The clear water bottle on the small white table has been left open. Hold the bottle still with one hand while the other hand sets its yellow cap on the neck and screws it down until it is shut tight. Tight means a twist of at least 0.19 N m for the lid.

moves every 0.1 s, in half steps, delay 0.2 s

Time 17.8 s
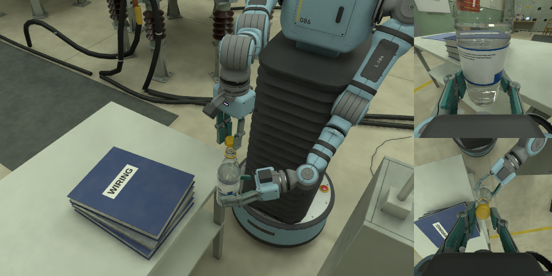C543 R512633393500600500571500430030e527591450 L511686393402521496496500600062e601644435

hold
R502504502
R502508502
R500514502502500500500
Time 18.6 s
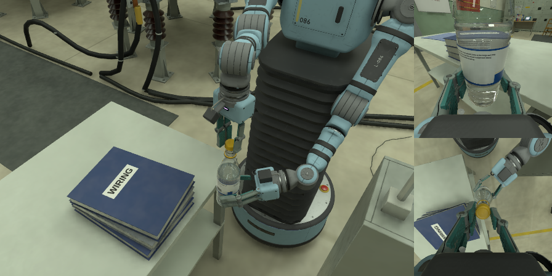C543 R512637393500600501571500430030e527593450 L511686393402521496495500600062e601644435

R500514500
R502510502
R502506502498502500500
R500504502500512500500
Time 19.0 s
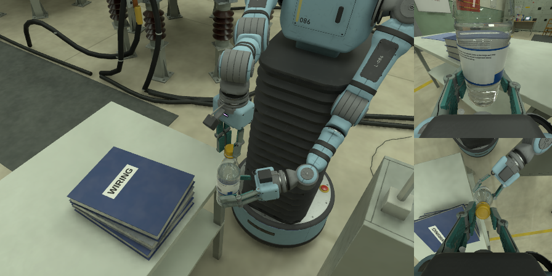C543 R512641393500600500571500430030e527595450 L511686393402521496496499600062e601644435

R500502502502526500500
R500502502500548502500
R500502502500572502500
R501504504502592500500
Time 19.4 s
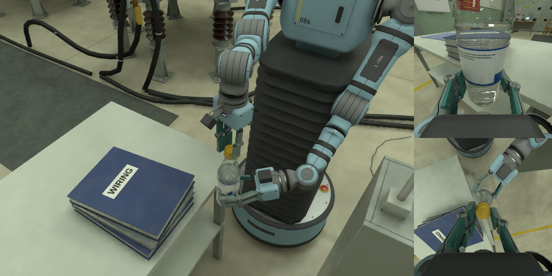C543 R512641393500600499556499417030e527596450 L511686393402521496496499600062e601644435

R501504504502608500500
R501504504502614500500
R501502504502616500500
R501502504502616500500
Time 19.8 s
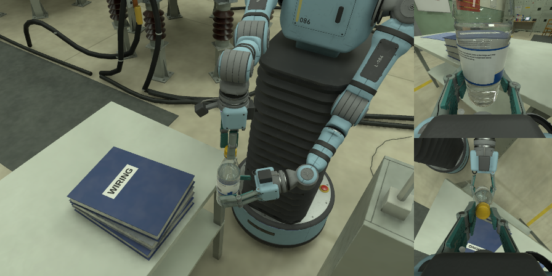C543 R512641393500600499487499401030e527596450 L511686393402521496496499600062e601644435

R503504504502616500500
R503504504500616500500
R503502504500614498500
R503502504500614498500
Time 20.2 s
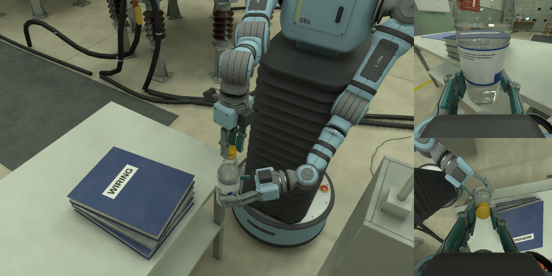C543 R512641393499600499418499443030e528598450 L511686393402521496496499600062e601644435

R503504504502616498500
R504504502500614498500
R504502502500614498500
R504502502500616498500
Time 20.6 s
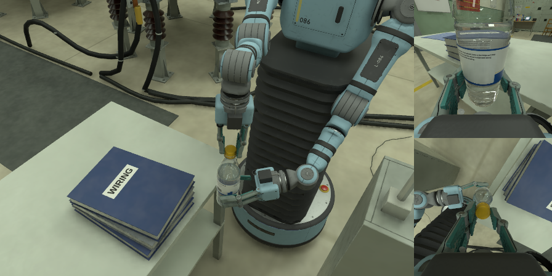C543 R512641394499600500402499522030e528598450 L511686393402521496496499600062e601644435

R504502500500614498500
R504502500500614498500
R502502500500614498500 L500496500
R502502500498616498500
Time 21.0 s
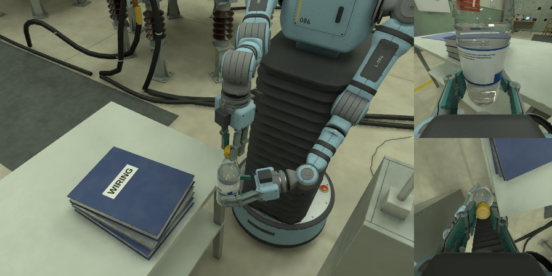C543 R513641393499600500451499587030e528597450 L511686393402521496496500600062e601644435

R502502500498618498500
R502502500500616500500
R500502498500612500500
R500502500500606500500
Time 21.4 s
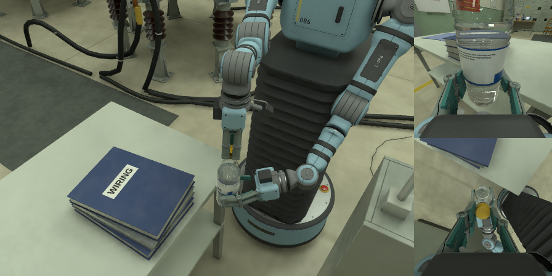C543 R513641393500600500531500595030e528597450 L511686393402521496496500600062e601644435

R500504500498594500500
R500504500498576500500
R500504500500554500500
R500504502500534500500
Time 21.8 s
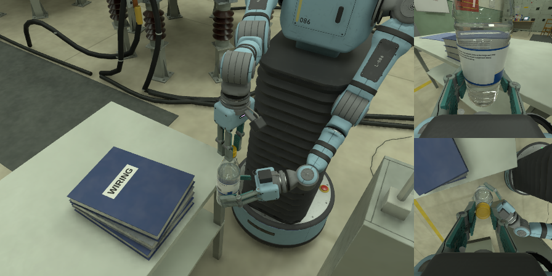C543 R513641393500600500582500557030e528597450 L511686393402521498498500600062e601643434

R502504502500516500500
hold
hold
R502504500500504500518
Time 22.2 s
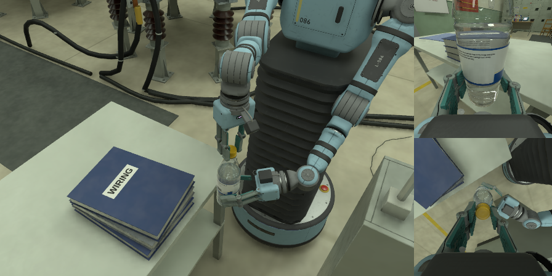C543 R513641393500600500589500546030e527596450 L511686393402521497497500600062e601643434

hold
hold
R500498500
R500496500500502500504
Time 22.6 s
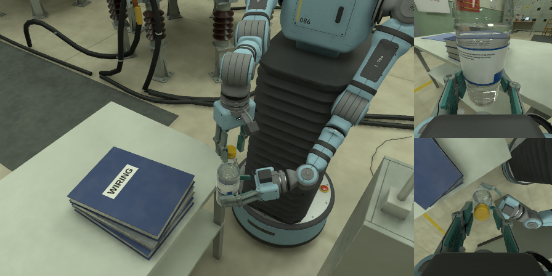C543 R513642393500600500589500545048e527596450 L511686393402521496495500600062e601644435

R500492500
R500484500498498500506
R498474500498488500500
R496468498496476501506
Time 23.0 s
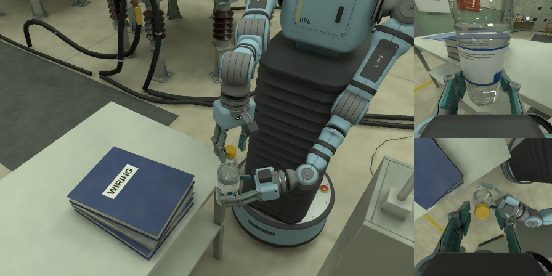C543 R513641393500600500589500545058e527595450 L511686393402521496495500600062e601644435

R493466495494460501500
R491468491492446503503
R487474488489434505500
R486480486487428508503
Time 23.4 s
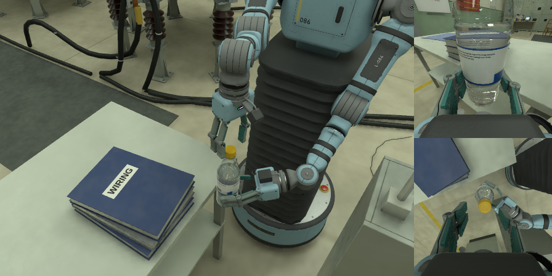C543 R511634391500600495574503568068e526593450 L511686393402521496495500600062e601644435

R484486486485424510500
R485492488482426514503
R487498490480426518500
R491504495477428519503
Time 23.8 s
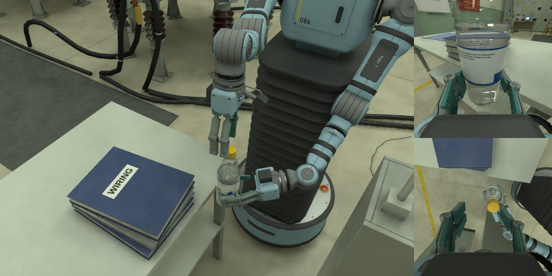C543 R508631388498599484528516595074e525597451 L511686393402521496496500600062e601644435

R494510501475428521500
R499514508473430521504
R504518515471432523500
R510522519469434524503
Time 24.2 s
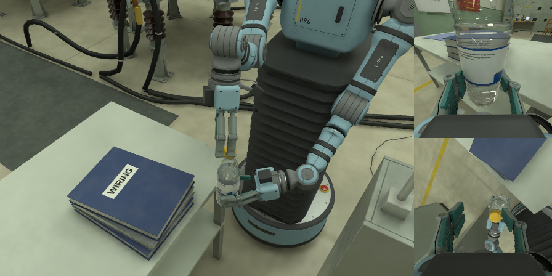C543 R506632388497593464474534590081e527612455 L511686393402521496496500600062e601644435

R513526524467436524500
R515528528467436526503
R517532528468438528500
R516536530468438530504
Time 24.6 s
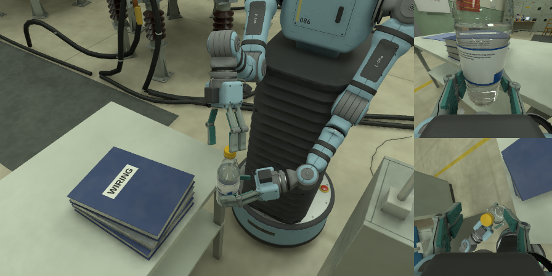C543 R509637393504581442430544556088e530630465 L511686393402521496496500600062e601644435

R512542532468438534500
R508548533467440536503
R502560532469444538500
R496566530471450539500
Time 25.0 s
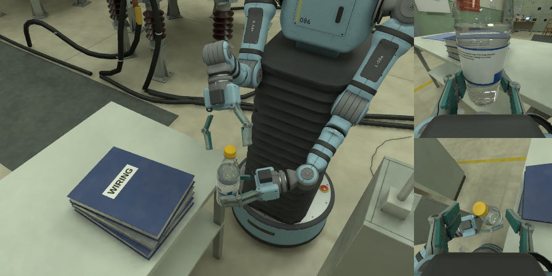C543 R511645399514568428405530509095e529643480 L511686393402521496496500600062e601644435

R494568513476460533500
R499566494481472526494
R505558472490484517500
R511550459495494507491
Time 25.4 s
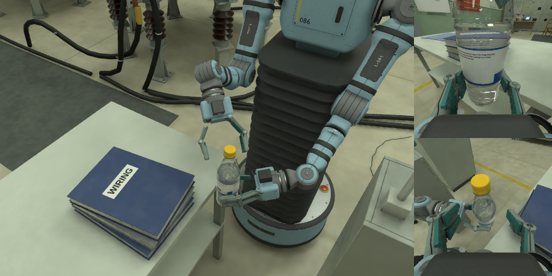C543 R510659402522558422403504476094e527650493 L511686393402521496495500600062e601644435

R513536459
R510526467
R509516479
R505508489500500502465
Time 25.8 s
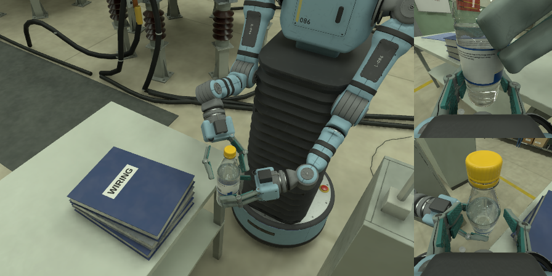C543 R512668393522557421404500473085e530649489 L511686393402521496495500600062e601644435

R503502494
R500500498500502500500
hold
L500498500500500500523
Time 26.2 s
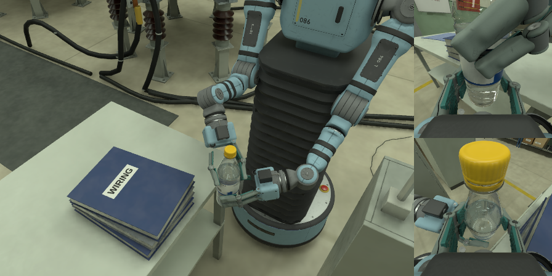C543 R513669392522557421404500473062e531648487 L511686393402521496496500600062e601644435

hold
hold
hold
R500494502 L502500502500500500534
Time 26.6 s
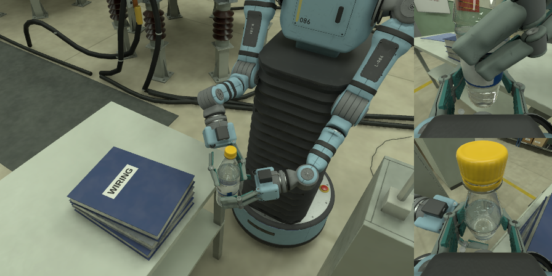C543 R513669392522557421404500474062e531648487 L511686393402521496496500600086e601644435

R495492509500502500500
R486490518500506500500
R470484533500510500500
R456478547500514500500
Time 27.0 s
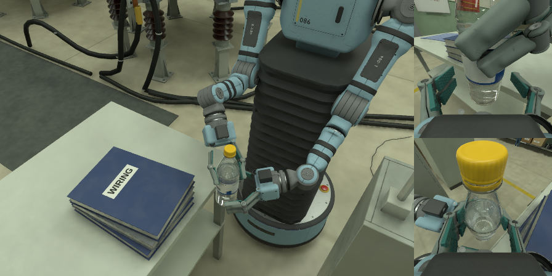C543 R511668393520558421403500476062e531649489 L511686393402521496496500600120e601644435

R442474561500520500500
R433470570498526500500
R424472575498528500500
R420478573500530502500
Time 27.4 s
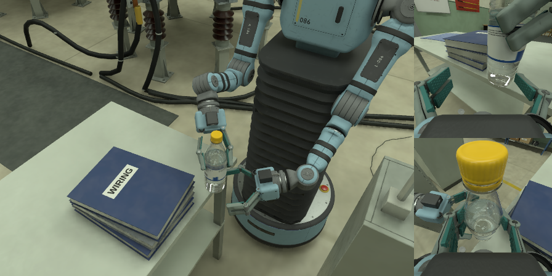C543 R500663405509558419401500489062e525652499 L511686393402521496496500600120e601644435

R417484568500530502500
R415490566500532502500
R410496561500534500500
R404502557500536502500
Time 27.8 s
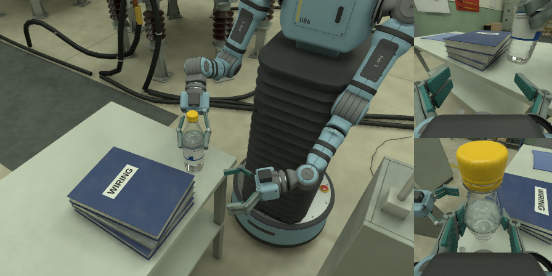C543 R483660420492558419401500510062e514651515 L511686393402521496496500600120e601644435

R403506550500536502500
R400508546500536502500
R396508540502536502500
R395506535502536502500
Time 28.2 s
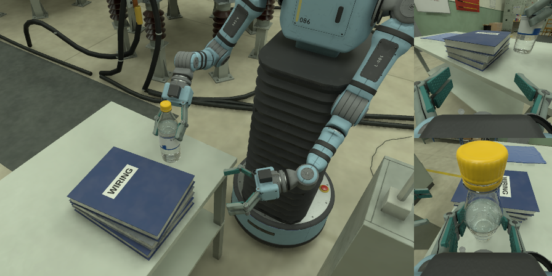C543 R463661430473557423406501534062e505647526 L511686393402521496496500600120e601644435

R395506531502534502500
R394506529500534502500
R394506529500534502500
R394506527500534502500
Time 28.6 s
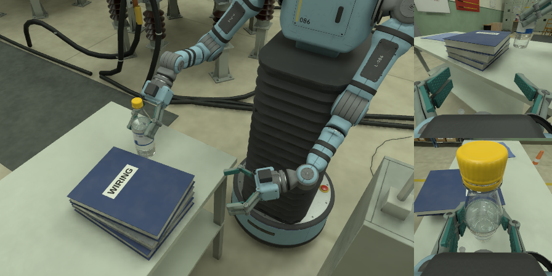C543 R440664437455557431417501555062e499642525 L511686393402521496496500600120e601644435

R394508525502534502500
R398508524502534500500
R411506521502532500500
R425504517502528502500
